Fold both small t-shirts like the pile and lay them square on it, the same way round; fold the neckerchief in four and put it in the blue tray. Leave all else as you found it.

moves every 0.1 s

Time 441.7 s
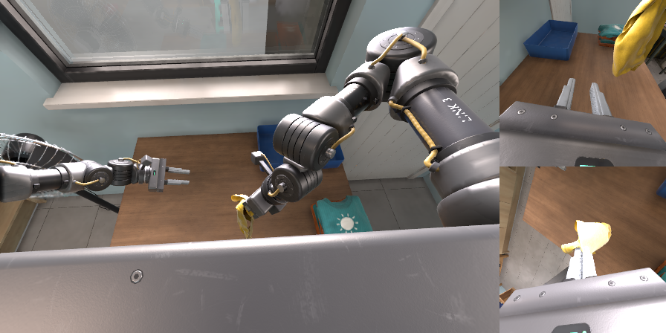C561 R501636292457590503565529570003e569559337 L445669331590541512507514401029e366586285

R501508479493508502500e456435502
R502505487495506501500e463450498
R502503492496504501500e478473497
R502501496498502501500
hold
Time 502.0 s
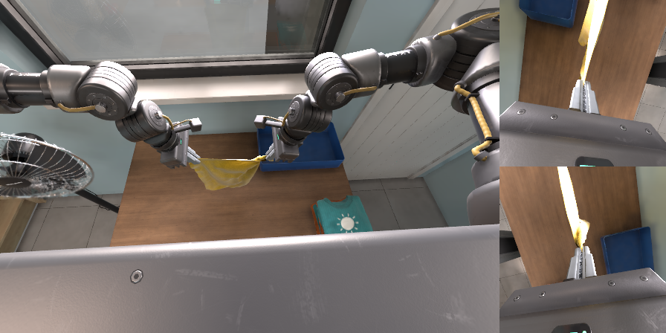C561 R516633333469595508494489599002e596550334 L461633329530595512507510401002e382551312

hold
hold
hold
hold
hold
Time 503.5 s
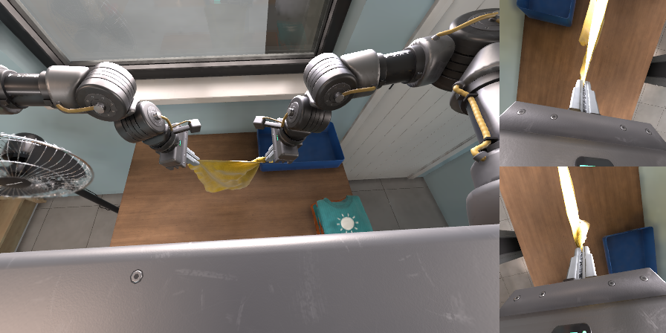C561 R516634331469595506494492600002e596550334 L460634327530595510507508401002e381551312

R492504480493499499500 L492504479492500500500e493500495
R490504474491499499500 L490505475491500500500e490501493
R490505471489499499500 L490505472490500499500e492500493
R491506471489500499500 L491505471490500499500e490503492
R492505471489500500500 L492505471489500499500
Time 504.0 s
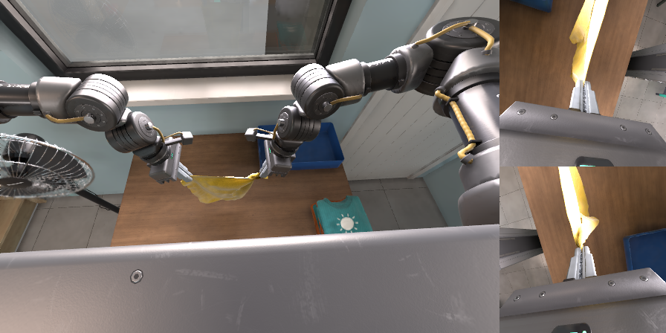C561 R511637318470595490493509599002e590554335 L456637314532595494507492401002e377553309

R494505471489500500500 L494505471489500500500
R495505470489500500500 L494505470489501500500
R495506470489500499500 L495505470489501499500
R495506470488499499500 L495506471488500499500
R496505470488500499500 L496506470488500499500
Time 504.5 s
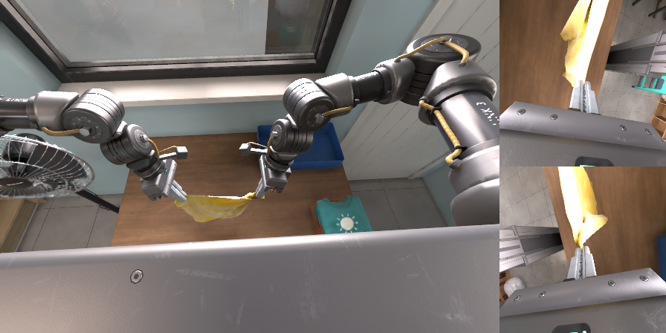C561 R509640303471591471493528596002e586560335 L453640299533591476506472404002e374557305

R496505470489500500500 L496505470488500500500
R498505471489500500500 L498505471489500500500
R499505474490500500500 L499504474491500500500
R500503481493500499500 L499503481493500499500e499504498
R500502488496500499500 L499502488495500499500
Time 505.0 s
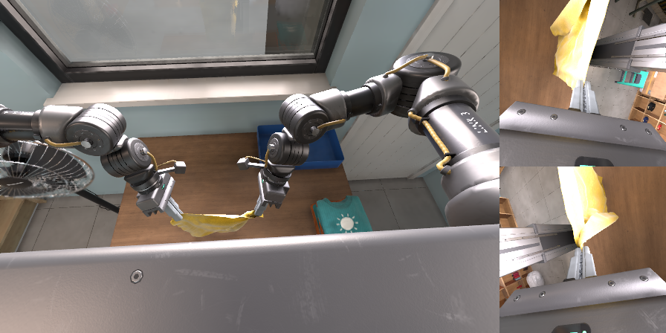C561 R508642290472586458494543590002e585567334 L452642287533586462506458410002e372561303

R499501495498500500500 L499501495
L500501498
R500500500
hold
hold
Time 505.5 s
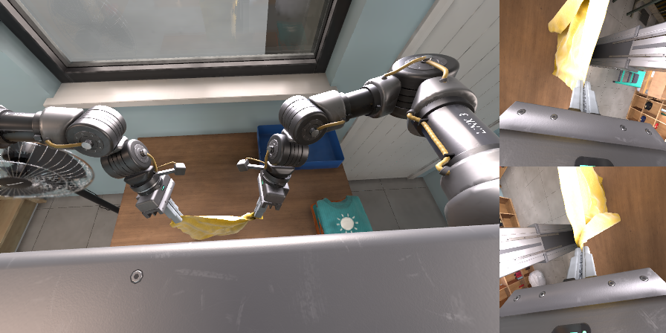C561 R507642289472585456494544590002e585568334 L452642286534585461506456410002e372561303

hold
hold
R500499499 L500499499
Re499496501
hold
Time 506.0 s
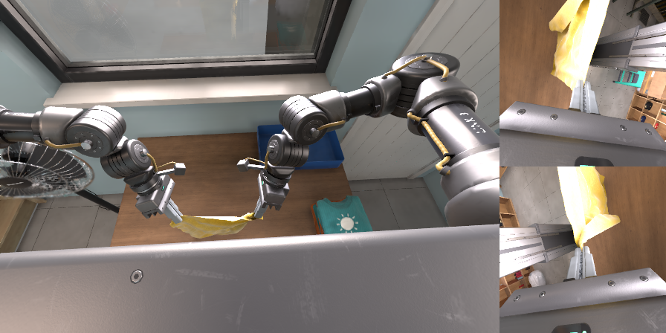C561 R508642289472586456494544590002e585568334 L452642286534586461506456410002e372561303

hold
hold
hold
R500500500
L500500500
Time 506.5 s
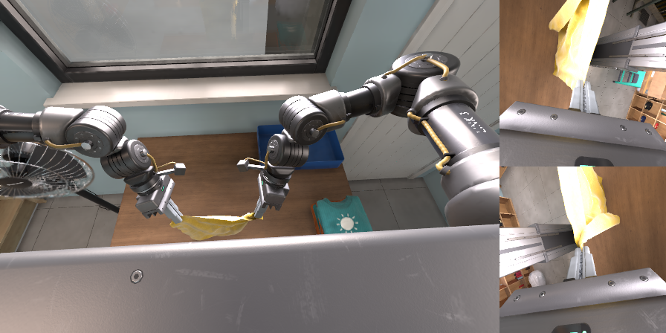C561 R508642289472586456494544590002e585567334 L452642286534585461506456410002e372561303

R500502501 L500502501
R500504503 L499504503
R500508505 L499508505501500500500
R500512508501500500500 L499512508
R499518512502500500500 L499517512502500501500
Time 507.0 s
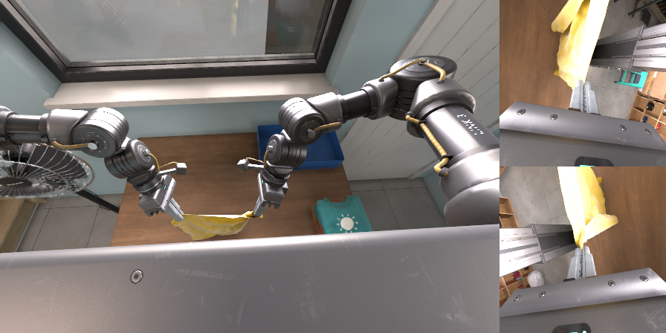C561 R507646292472586457494543590002e585569334 L452646288534586461506457410002e373563303

R499521516503500500500 L499521516503500501500
R499524520505500500500 L499524520505500500500
R499525523506500500500 L499525523506500500500
R499525526507500500500 L499525525507500501500
R499524527507500501500 L499524527507500501500
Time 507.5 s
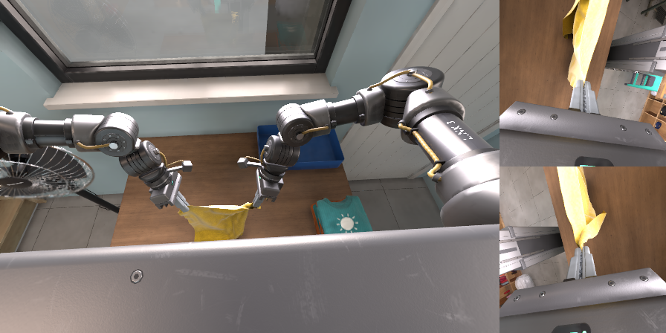C561 R507658303472589465494535594002e584574333 L451658299533589469506465406002e376568304

R498524527507500501500 L498524528507500500500
R498525527507500500500e494506499 L498524528507499500500
R498524527508500500500e492505500 L498525527508499501500
R499525528508500500500 L498525527508500501500e509509504
R499524527508500499500 L498525526508500501500e508509503
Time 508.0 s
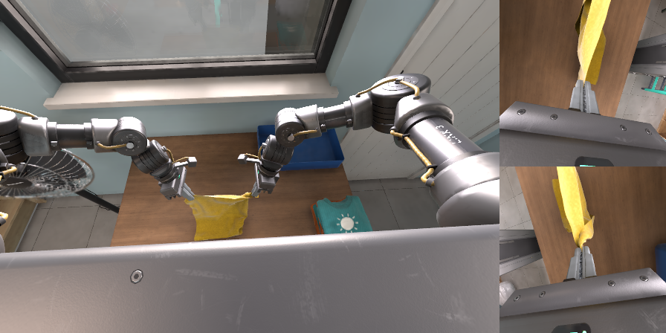C561 R506671317471593476493523597002e581578332 L450671313532593480506477403002e380574306

R499525526509500499500 L499525527509500500500e507509502
R498525525509500499500 L499525526509500500500e507512501
R498525526509500499500 L498524526509500501500
R498525527509500499500 L498525526509500501500
R499525526509500499500 L499525527509500501500
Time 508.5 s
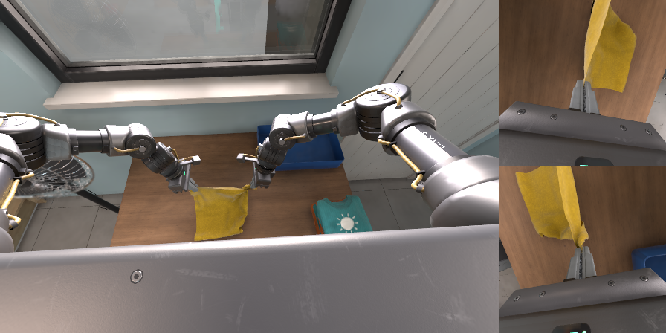C561 R505684330473596490493509599002e576583331 L449683327531595494506492401002e384580307

R499525527509500499500 L499525526509499500500
R499524526509500499500 L499524527509499500500
R499524526509501499500 L498524526509500501500
R498524527509501499500 L498524527509500501500
R499524527509500499500 L498524526509500501500
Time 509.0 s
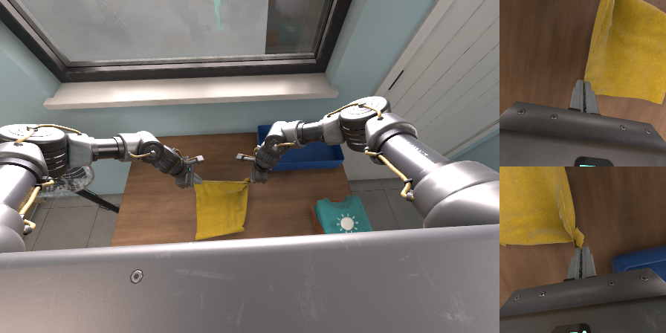C561 R504696344475597504493494600002e569590328 L448696340530595508507507400002e390588307

R498523526509500499500 L498524526508499501500
R499522524508500499500e482510494 L499522525508500502500
R499519522507500499500e483510493 L499519522507500501500
R499516519506500500500e486510493 L499515518506500501500
R499512514505501500500 L499512514505499501500
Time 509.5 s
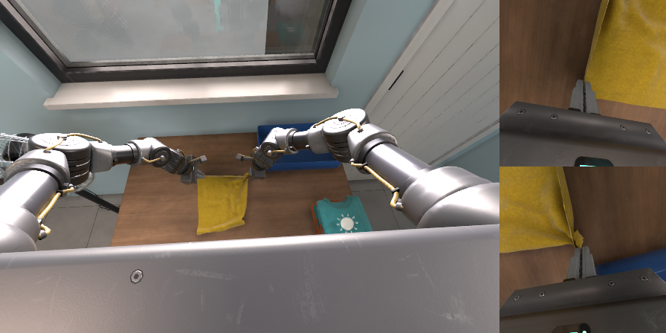C561 R503706355476596516493482598002e561596325 L448706351528594519506518402002e397595307

R499508509 L500508510
R500505505502500499500 L500505506502500500500
R500502503502500500500
R500501501 L500501501501500500500
L500500500
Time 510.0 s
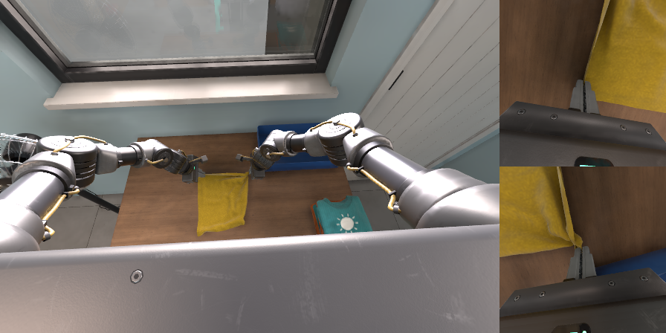C561 R503708357476595519493479598002e559598323 L448708353528594522506521402002e400597306

hold
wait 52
R500500500500500500505
hold
R500500500500500500508
hold
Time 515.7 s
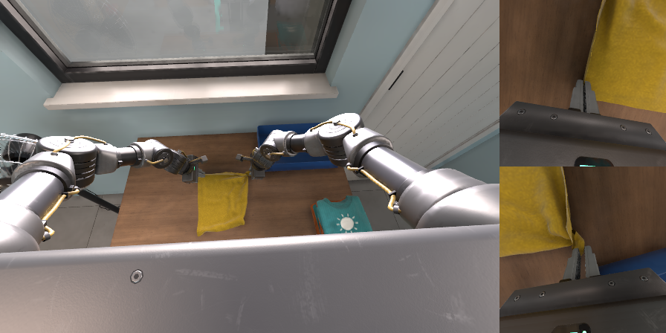C561 R503708357476595519493479598010e559598323 L447708353528594522507521402002e399597306

hold
R500500499500500500497
hold
hold
R500499500500500500505
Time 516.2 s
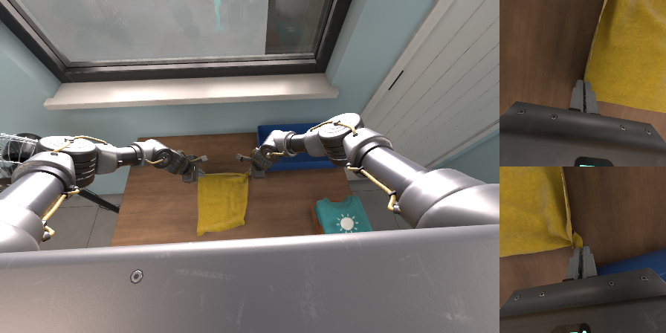C561 R503708357476595519493479598005e559598323 L447708353528594522507521402002e399597306

hold
hold
hold
R500500500500500500507
hold
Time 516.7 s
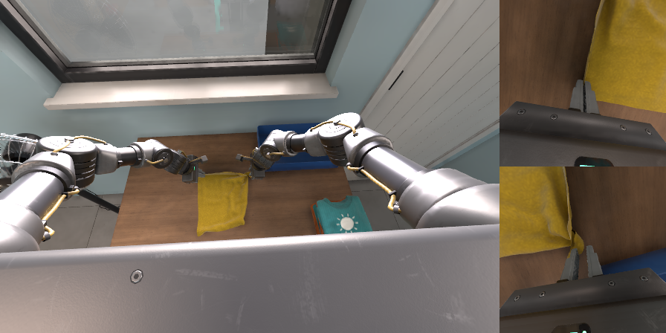C561 R503708357476595519493479598016e559598323 L447708353528594522507521402002e399597306

hold
hold
R500499500500500500505
R501498500
R503493499500500500504
R505485497
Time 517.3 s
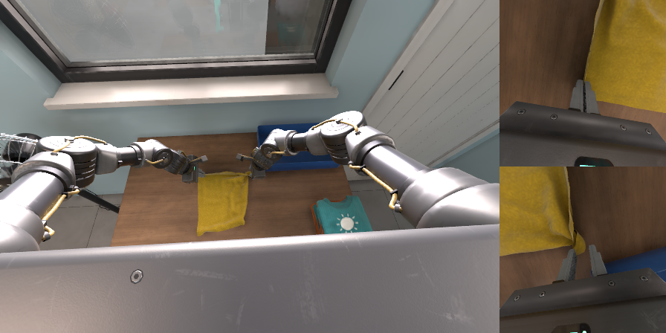C561 R504706357476595519493479598025e560597324 L448708353528594522507521402002e400597306

R505479495500500501503
R502476490500499502500
R499476483499499504500
R495476473499499506500
R493479465499499507505e525493502
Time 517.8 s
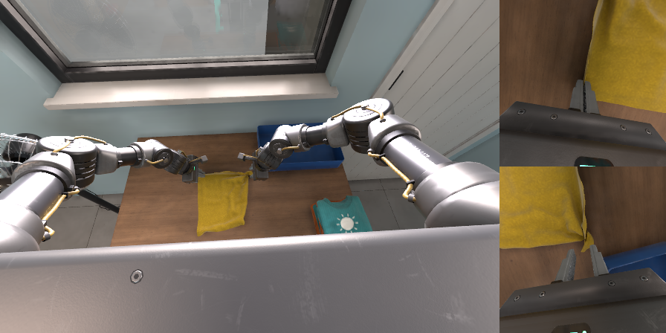C561 R503694348470594518494479598033e572590328 L448708353528594522507521402002e400597306

R493485460499498507500e522498499
R495492456499498507500e521505495
R496497453499498508500e522512491
R497500451500498508503e522515488
R498501451500498508500e520517486
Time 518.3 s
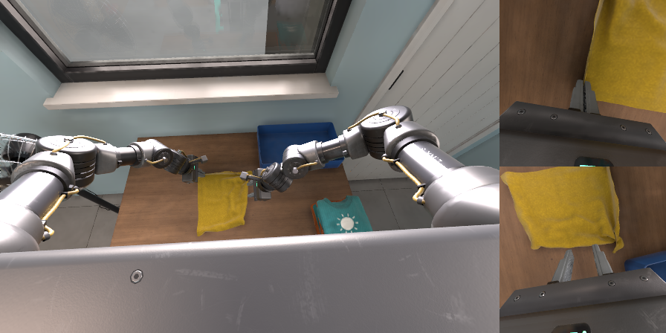C561 R501691325458589516493479598036e583593325 L447708353528594522507521402002e399597306

R498502452499499508500e518518485
R497503456499499507500e514518485
R497505461500499505500
R497507465500499504500
R498509471500499504500
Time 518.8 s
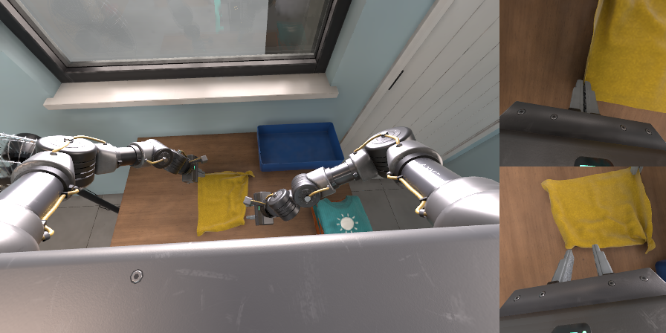C561 R500694305449585514493479598036e589602317 L447708353528594522507521402002e399597306

R499509477500499503500
R499507484500500503500
R499504490
R500502495
hold
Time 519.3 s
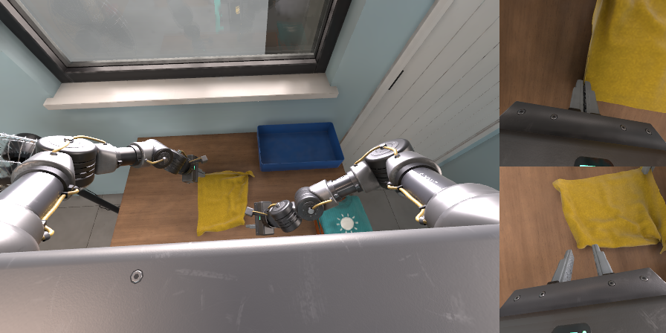C561 R500696299446583514494479598036e591608312 L447708353528594522507521402002e399597306

hold
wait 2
R500500500499500500500
R499500500499502500500 L500500500500500500505
R499500500498504500500e497500501
R499501500498506499500 L500500500500500500507
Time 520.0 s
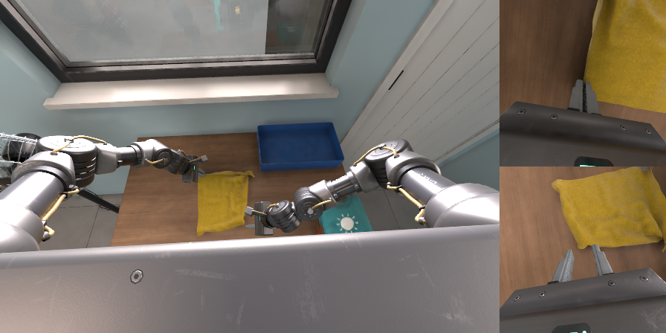C561 R500696299447583515497481598036e590608312 L447708353528594522507521402008e399597306

R499501501497509499500
R499501500496512498500 L500500500500500500507
R499501501495514498500
R498501501495515498500 L500499500500500500506
R498501501495516498500
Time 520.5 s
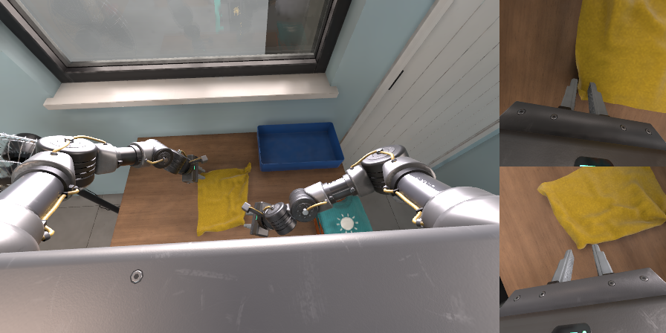C561 R499697299453586519519488597036e589611310 L447708353528594522507521402021e399597306

R498501501494516498500e494507495 L499497500500500500503
R498501501494516498500 L497492498
R498501501494516498500 L495485496e487487502
R498501501495516498500 L495481494
R499501501495516498500 L497478491499500500503
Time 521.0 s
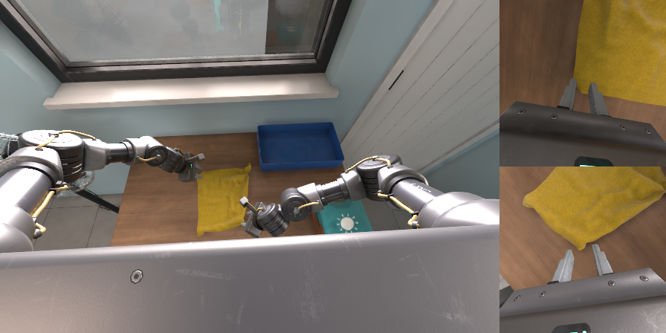C561 R498697300462590522545497589036e586615307 L446702352528594522507521402027e395593307

R499501501494516498500e492509492 L500477481498500500500
R498502501494516498500 L503476472497500500500
R498502502495516498500 L504480464496500500500
R498501500495516498500 L505484461496500500500
R499501501494516498500 L504491458496500500500e486495492
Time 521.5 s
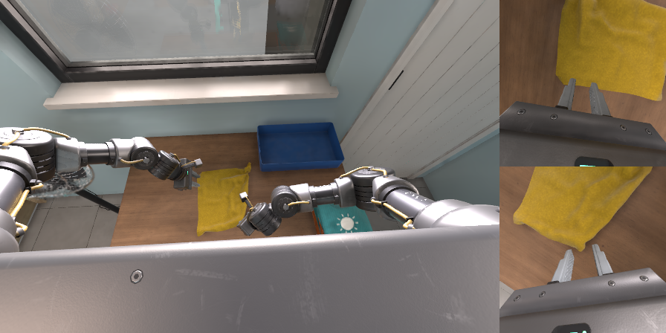C561 R497698300472593523569503573036e582620302 L447692336527595517507516401027e385587304

R498501501494516498500 L503496457497500500500
R498501501494516498500 L502499457497500500500
R499502501495516498497 L502501456496500500500
R498501501495516498500e486510489 L501501456496500500500
R499501501495515498500 L502501457496500500500
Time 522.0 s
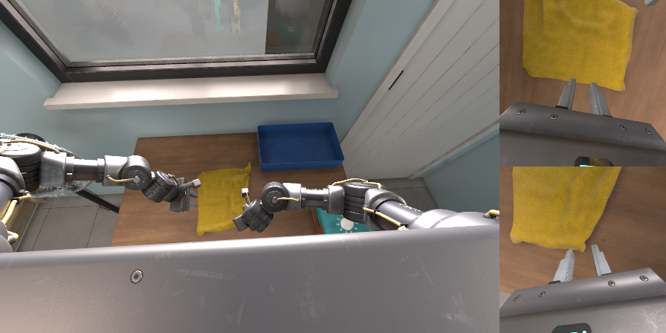C561 R496699301481596520586507550033e577626294 L448691314527596512507510401027e379588298

R498501501494515498500 L502502460497500500500e494506490
R499502501494515498500 L502505461497501500500e496508490
R498501501495514498500 L501508465e496509489
R499501501496512498500 L501509470498500500500
R498501501497510498500 L500508475
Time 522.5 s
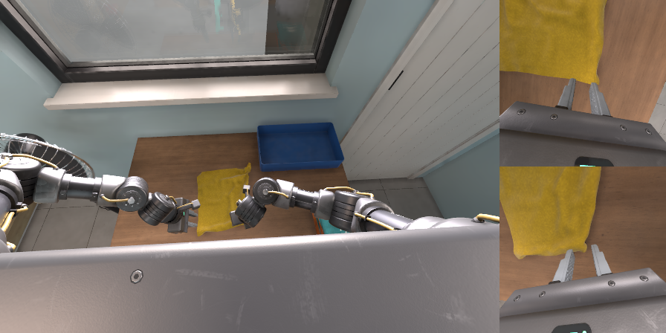C561 R496700302488598515596507528033e569630289 L449695297527596508507506400027e376592292

R499501500497508499500 L501506481
R499500500498506500500 L501504488499500500500
R500500501 L501503493
R501500501500501499500 L501502497
hold
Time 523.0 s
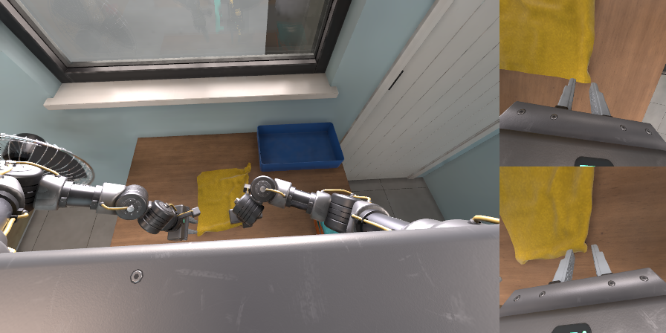C561 R495700302490599513598507521033e567631287 L449697292527596507507505400027e376595290

hold
hold
R499502499499503500500 L501503499499500502500
R499505499497505500500 L502507499499500505500
R500508499495507500500 L503512499498500509500
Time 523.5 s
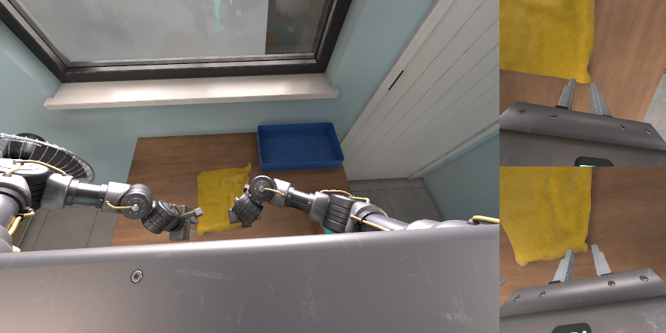C561 R495701302491599511598507516033e566632286 L450699292523597506507504400027e378596291

R500510500494509500500 L504516499498500511500
R500512500494510500500 L504518500498500512500
R499513500494510500500 L503518499498500512500
R499514499495508500500 L502518499498499510500e533512514
R499514499496506500500 L501517499498499508500e527510509
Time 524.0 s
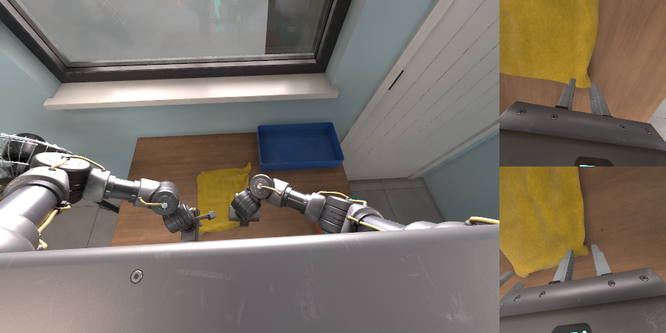C561 R495708301492600502600508500033e563632285 L451707291505600502507502400027e394603299

R500512500498504500500 L500514500
R500509500 L501510500
R500505500 L500506500
hold
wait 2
R500500500
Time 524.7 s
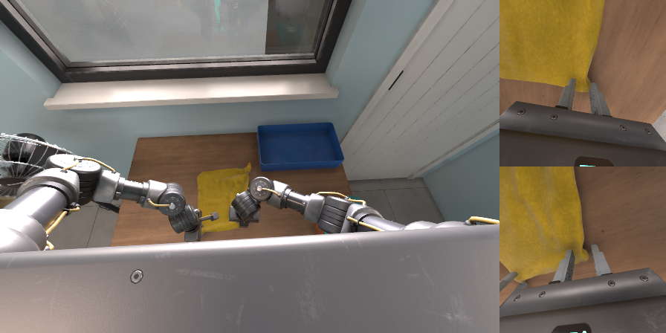C561 R495711301493600502600508497033e563632285 L452711291502600501507501400027e398605299

R500501500 L500501500
R500502500 L500502500
R500503500 L500503499
R500503500
R499503500 L500502500
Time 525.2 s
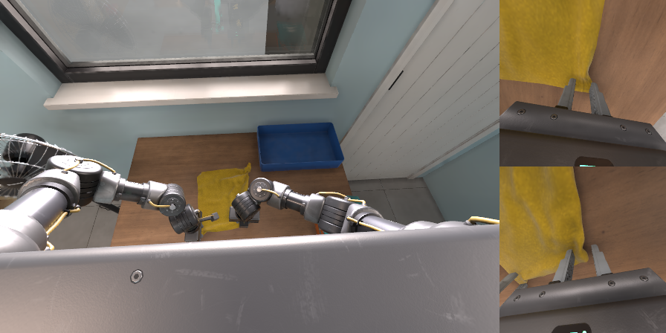C561 R495712302493600502600508497033e563632285 L452712291502600501507501400027e398606299

R498502500500500500496 L500502501500500500497
R498503500 L500503500
R497503499500500500491 L500503500500500500493
R496502499
R495501500500500501495 L500502501500500500496
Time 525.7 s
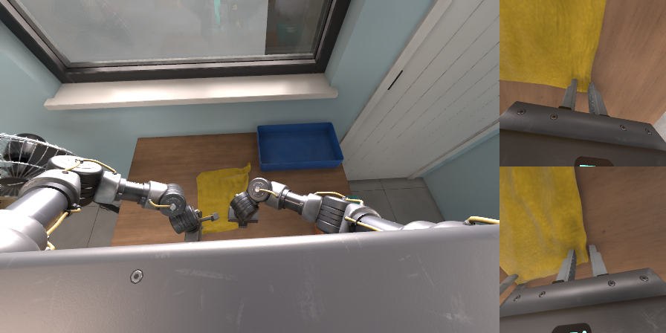C561 R494713302494600502600506497020e561632286 L451713291502600501507501400017e398606299

R496501500
R497502501500500501496 L500502501500500500497
hold
R498501501500500501496 L500502501500500500496
R498501501
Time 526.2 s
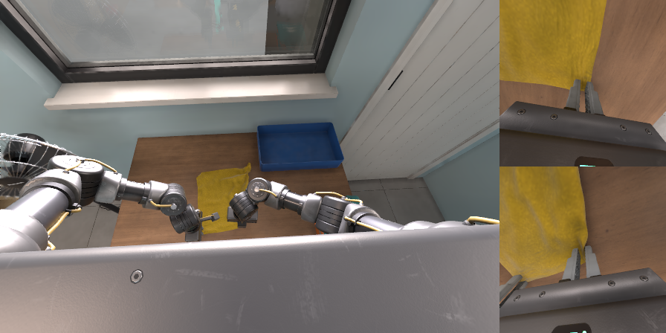C561 R493713302493600501600507497012e560632286 L451713291501600501507501400010e399606299

R497502500500500500494 L499502501500500499495
R498502500500500500494 L499502501501500500495
R500502500
L499503501500500500500
L499502501
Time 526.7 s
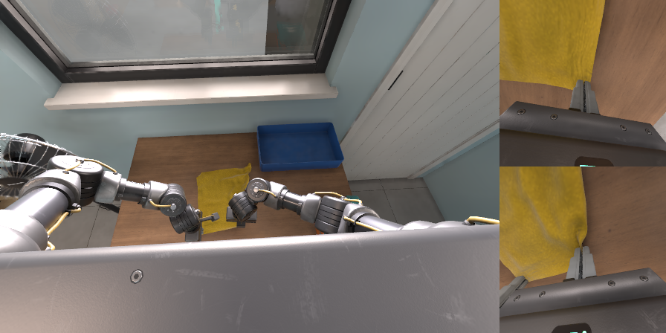C561 R492713302492600502600508497003e560632286 L451713291502600501507501400002e398606299

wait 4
L499503501
hold
hold
R500503500e500504493
Re500510481
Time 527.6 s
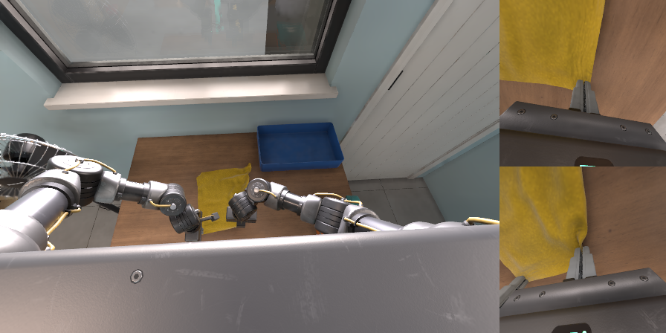C561 R492712302492600502600508497003e560632285 L452712291502600501507501400002e398606299

Re500513472
Re499513469
Re498511469
Re498509470
Re498507472
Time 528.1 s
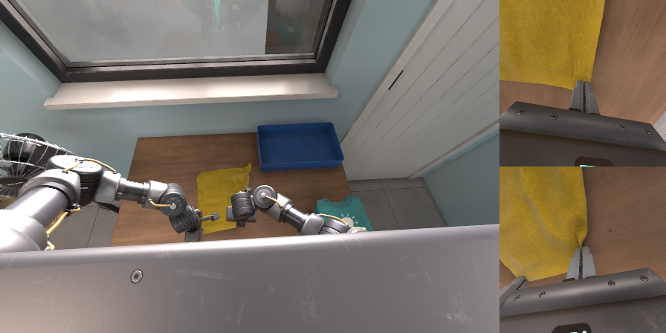C561 R492712302492600501600508497003e559638270 L452712291502600501507501400002e398606299

Re497506474
R501502499e497505478 L499502501
R502498499e499503486 L499499501501500499500
R501494500e500502492 L499496501501500497500
R501486501501500499500 L500493500501500495500
